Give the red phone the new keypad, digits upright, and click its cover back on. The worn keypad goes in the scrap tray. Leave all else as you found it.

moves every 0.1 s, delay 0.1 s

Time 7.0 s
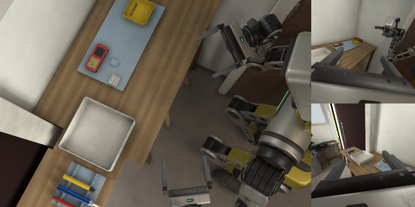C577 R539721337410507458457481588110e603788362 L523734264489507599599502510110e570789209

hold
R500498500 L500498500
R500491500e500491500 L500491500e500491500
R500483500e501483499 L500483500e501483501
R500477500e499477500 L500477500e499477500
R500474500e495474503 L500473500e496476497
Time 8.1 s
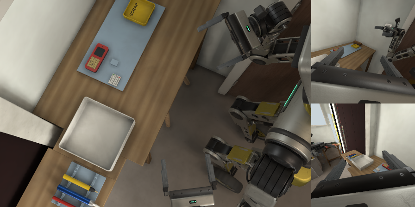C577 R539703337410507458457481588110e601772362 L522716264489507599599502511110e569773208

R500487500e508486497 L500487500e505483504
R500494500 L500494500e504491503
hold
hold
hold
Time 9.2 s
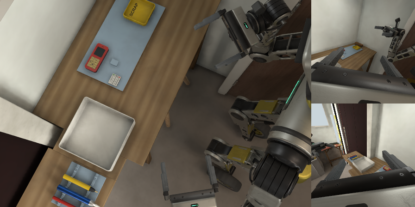C577 R533699334412507453452481586110e593766363 L521711260483507598599502517110e572766208

R499500499 L500500499 B531502566
R499500499 B533502569
B533502569
B531502565
B527501557
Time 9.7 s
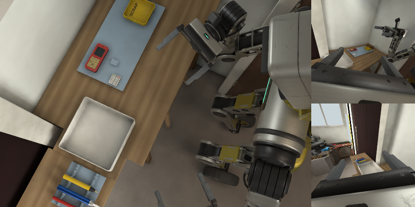C577 R509699319427507432432481571110e559766362 L516711244459507591591502541110e579766206

B521501545
B514501530
L500500500 B506500514
R502499501
hold
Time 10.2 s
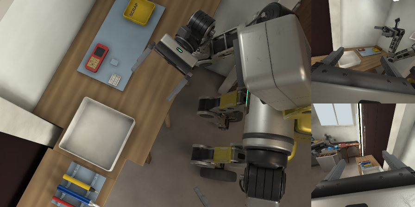C577 R499699309436507424424481562110e547766359 L515712236448507585586502552110e582766206

R500500501
hold
hold
L500500501
hold
L500500500
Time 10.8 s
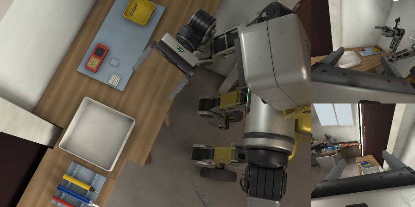C577 R499699310436507424424481562110e547766359 L515711236449507585586502551110e582766206

hold
R499500500 L499501500500500500495
R490504501501500503500 L493507506500502499500
R478508502502500506496 L485514512501504499492
R464514504504499508500 L476522519501506498500
R456517505505499511500e506503509 L470528525501507498491
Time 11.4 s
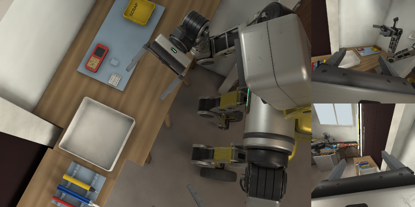C577 R491702310436505424425473561106e549767362 L509717241454507588589500546097e579768208

R452520507505499512500e504502509 L467530529500507497500
R451521508505498511495e500499510 L467530531499506497491
R452522510505498510500e495495510 L468529533499506496500
R453523512505498509496e492493509 L468529534499505496491
R454525513506498508500e489491509 L469528535498504496500
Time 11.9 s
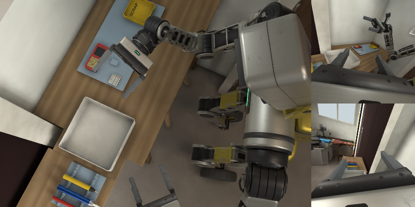C577 R467713314438500422430455555097e549766366 L493732256465510593593495536070e572769210

R455527515506498507496e486488508 L469527537497503496491
R458529518506497505500e485487507 L470525539496502496500
R461531521506497502496e483484506 L471524540496502496491
R465533524507497499500 L473523542495501496500
R470536528507498496495 L474522543494500496491
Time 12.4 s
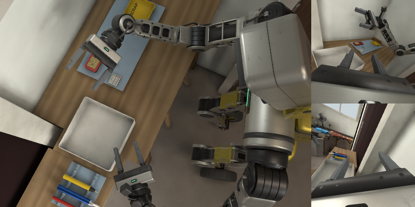C577 R444728324442504418431443546089e541760370 L477746277471517594595491531052e557770215

R477538533507499492500 L474521544493499496500e471501522
R483539536508499488496 L475519545493499496491e471500526
R491537537508500485500 L477517547492498496500e471498527
R499535536507501483497 L478517547491498497492e472496528
R506532535506502482500 L479516548491497497500
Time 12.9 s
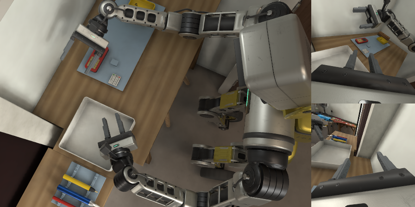C577 R435750344448529420419455537077e534748380 L463757305472534590594489533026e539770230

R510528534506503482500 L480514549490496497491
R513526532506503482500 L482512550489496497500
R515524530506504482495 L482511550489496498493
R517522529506504482500 L483510550488496498500e478484542
R519521528506504483500 L485509550487495499490
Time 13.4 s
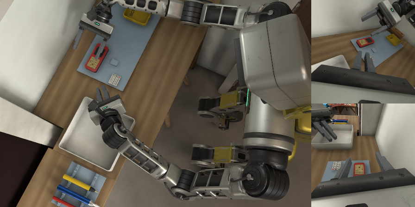C577 R442763360456551426410478538072e536746387 L454764329469550581591492540010e527765244

R519518526505504484500 L487507548488495499500
R518516523504504485500 L489505542489495499500
R514511517504503489500 L492503532491496499500
R510508511503502493497e502501503 L495502523494497500500
R505505506501501496497 L497501513497498500500e493489509
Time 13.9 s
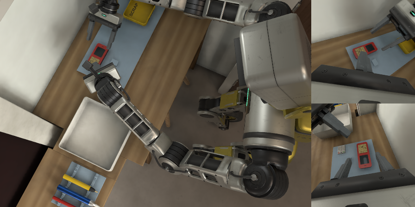C577 R451771372466567434410498544071e539744394 L449767351465565567588499547000e518753265

R502502502500500498500 L498500506498499500500e493492500
hold
hold
hold
R498508496501500500495 L495509507
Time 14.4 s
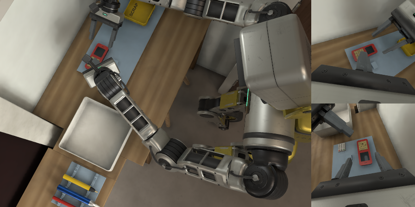C577 R452772373468568434410500544069e539744394 L448767353464567565588500548000e515750267

R496516492501501500492 L490518515
R495522491 L489524519501501500500e495486514
R497521494 L490525516e494484512
R498517497 L493522508500500500500e497490509
R500512499500500500460 L498516503
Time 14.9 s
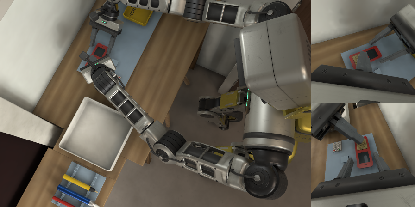C577 R450781370467568435410500544061e539746391 L443778360465567566588500548000e514745273

R500506500500500500460 L499513500
R500504500500500499490 L500511500
R500504500500500499490 L500513500
R500504500500500500490 L500517499
L500521498
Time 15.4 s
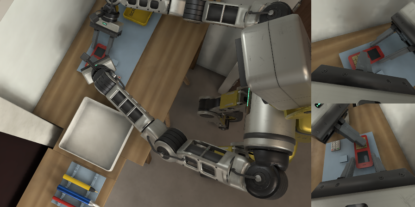C577 R450782370467568435411500545048e538746391 L443781362463565567588500548000e514744275

R500503500 L501523497
R500502500 L502524495
R500500500
R500498500
R500496500
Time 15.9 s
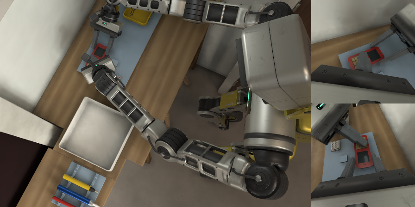C577 R450782370467568435411500545048e538746391 L442781362463563568588501547000e515744275

R500494500
R500495501
R499499501
L501523495
L501518495
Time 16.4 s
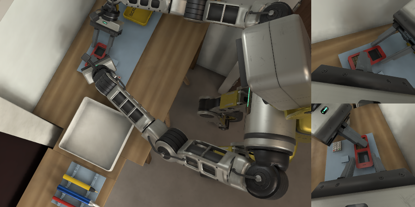C577 R450780370467568435411500545048e539746391 L443781362463563568588501547000e515745275

L501509495
L501493495
R499500500 L501476494
R500496500 L499467483
R502492501 L499474467
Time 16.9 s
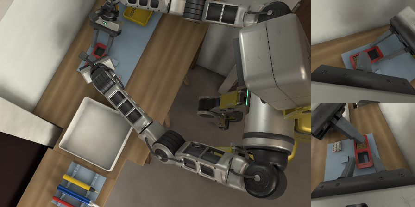C577 R450780370467568434410500545048e538746392 L443773358464567566588500548000e512744270

R509491508 L498486457
R520492516 L499494457
R533494523 L500497466e503511474
R543498525 L500499477
R544502525e539515519 L499500488
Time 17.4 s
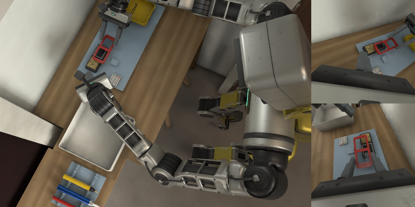C577 R463776379467568435411499545048e551751401 L442769339465567565588500548000e512750255

R539505521 L499500494
R526510514 L500500498
R513513507
R504511502
R501506501
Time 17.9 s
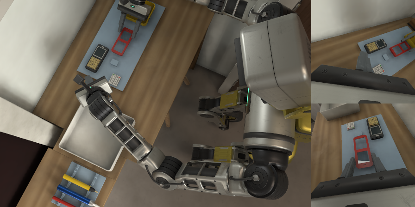C577 R475781385467568434410500545048e562755405 L442769337465567565588500548000e512750253

hold
hold
hold
R500505500501500500500
R500509500501499499500
R500509500
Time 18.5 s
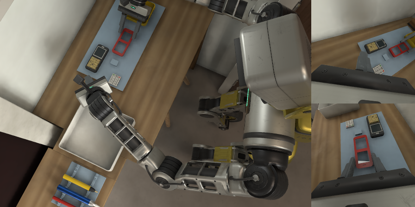C577 R475783385468569435410500544048e562755404 L442769337465567565588500548000e512750253

R499505500501500500512
hold
hold
hold
R500498500
R500489500
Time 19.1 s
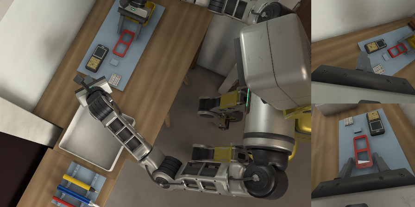C577 R475784385468569435410500544060e562755404 L442769337465567565588500548000e512750253

R498479499
R490475491
R479477481
R469486471
R463495466
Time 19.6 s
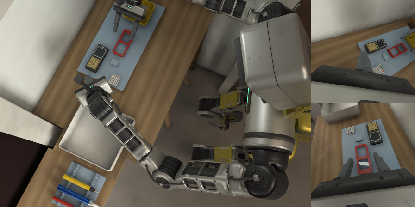C577 R471775381468570435410500544060e557752404 L442769337465567565588500548000e512750253

R461499464501500499500e463492473
R461499465
R465499468501501500500
R470499473
R477500480
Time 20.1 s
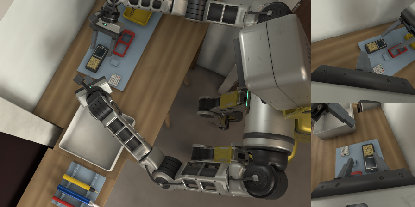C577 R449773361469571436410501544060e536745389 L442769337465567565588500548000e512750253

R484500487
R492500493
R497500497
R499500500
hold
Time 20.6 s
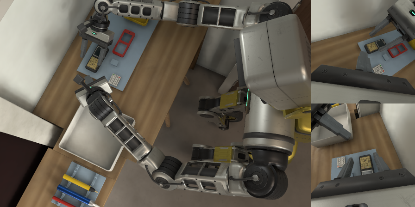C577 R443773356469571437410500545060e532742385 L442769337465567565588500548000e512750253

R500500500
hold
hold
R500509500501500500490
R499518500501501500487
R499520500
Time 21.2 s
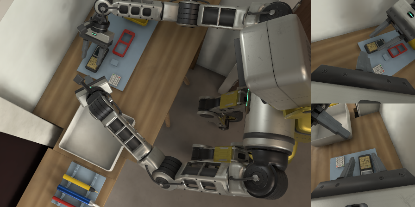C577 R443777356468571437411500545047e532743384 L442769337465567565588500548000e512750253

R500516500
R500511500
R500506500
hold
hold
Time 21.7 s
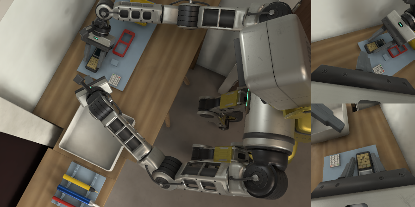C577 R443782356468571437411500545047e532743384 L442769337465567565588500548000e512750253

R500500500500500500460
R500500500500500500460
R500501500500500500466
hold
R500501500
R500496500
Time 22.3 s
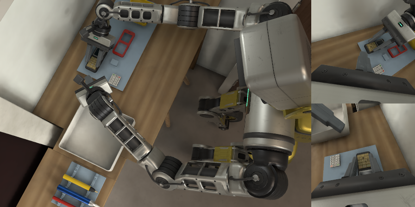C577 R443782356468571437411500545033e532743384 L442769337465567565588500548000e512750253

R500490500
R500487500
R500489500
R500493500
R499496500
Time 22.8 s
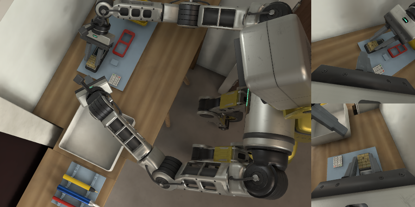C577 R443777356468571437411500545033e532743385 L442769337465567565588500548000e512750253

hold
hold
hold
R509499510500498500500
R519497521500496500500
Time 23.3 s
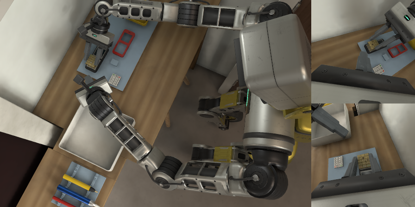C577 R443776356468571437411500545033e532742385 L442769337465567565588500548000e512750253

R527498533499494500500e517508519
R532500538499493500500
R535501541500492500500
R536500543500491499500
R536500543500491499500
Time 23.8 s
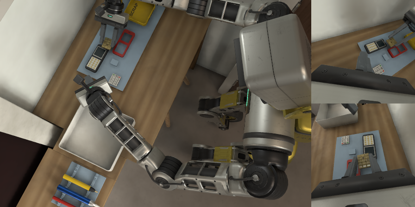C577 R461776378477571433405500532033e544746399 L442769337465567565588500548000e512750253

R536500543500492500500
R536500542500492500500
R536500542500492499500
R533500539500492499500
R529500535500493500500
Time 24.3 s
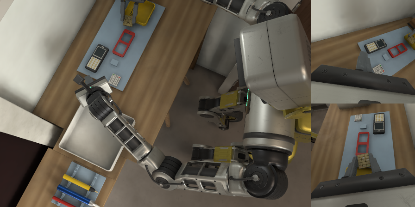C577 R479776399486571431402500519033e552743408 L442769337465567565588500548000e512750253

R521500526500495500500
R514500517500497500500
R508500509500498500500
hold
R501501501
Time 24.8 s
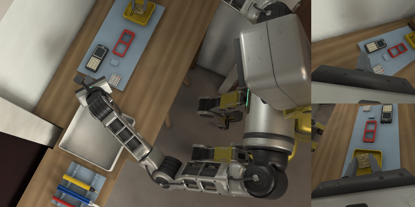C577 R488776409491571430401500512033e556740413 L442769337465567565588500548000e512750253

hold
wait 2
R499511500
R499521501
R499520501
R500513501500500499511
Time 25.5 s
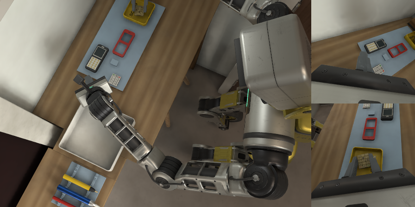C577 R488781410491570429401500512033e555740412 L442769337465567565588500548000e512750253

R500506500
hold
hold
R500498499500500500507
R499487497
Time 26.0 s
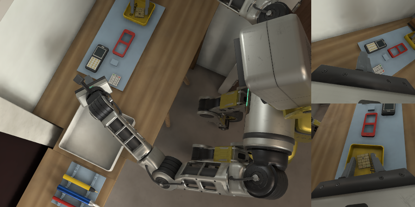C577 R487784410492570430401501512051e554740411 L442769337465567565588500548000e512750253

R497477492500501500500
R491480476501503501500
R486489459500505500500
R483496449499507500500
R482499447500507500500
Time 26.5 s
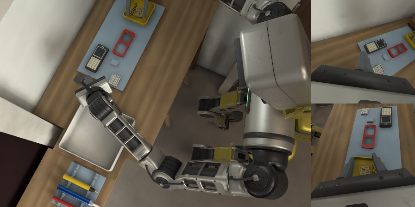C577 R484776399489571431401500516051e557743411 L442769337465567565588500548000e512750253

R482500448500507500500
R482500448499507500500
R482500448499507500500
R482500448500507500500e490513479
R482500448500507500500e488512477
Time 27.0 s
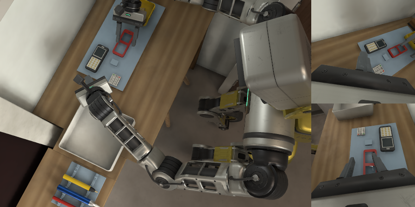C577 R473776368479571433405501531051e554753401 L442769337465567565588500548000e512750253

R482500448500507501500e488510477
R483499452500506501500e487507478
R486499459500505500500e488505480
R489500469500504500500
R493501479500503500500
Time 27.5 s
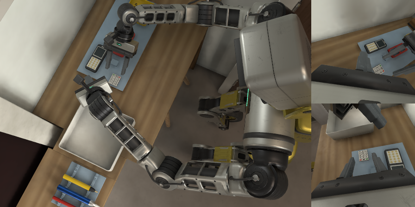C577 R464776343471571436409500541051e548756390 L442769337465567565588500548000e512750253

R496502490
R499502497
hold
hold
R500500500
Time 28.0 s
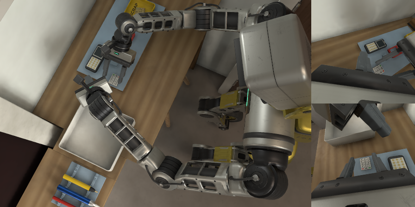C577 R463776339470571436410500543051e547757389 L442769337465567565588500548000e512750253

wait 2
R500508502500501500500
R501516503500501501497
R501519502
R501516501500500500500
R500510500
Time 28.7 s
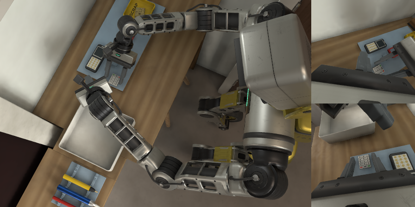C577 R463783340469571436410500544048e549759388 L442769337465567565588500548000e512750253

R500505500
R500502500
hold
hold
R500500500500500500460
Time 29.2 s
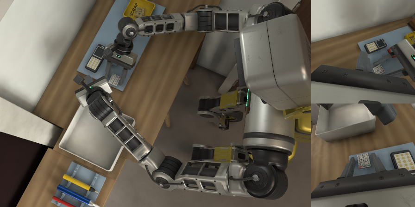C577 R463785340469571436410500544048e550759388 L442769337465567565588500548000e512750253

R500500500500500500460
R500500500500500500463
hold
R500496500
R500489500
R494484505
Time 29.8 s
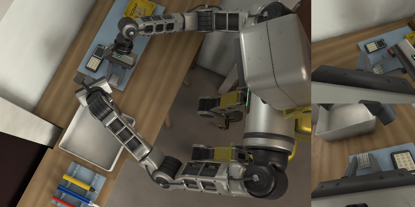C577 R463784340469571436410500544035e549759388 L442769337465567565588500548000e512750253

R483484514500501500500
R473488522
R467494527500501500500
R467499527500502500500
R470502524
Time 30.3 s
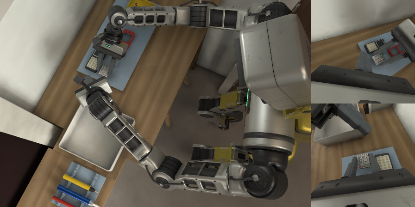C577 R451778350469571437411500545035e538748388 L442769337465567565588500548000e512750253

R478504518
R488507510
R495508504
R498505501
R499502500
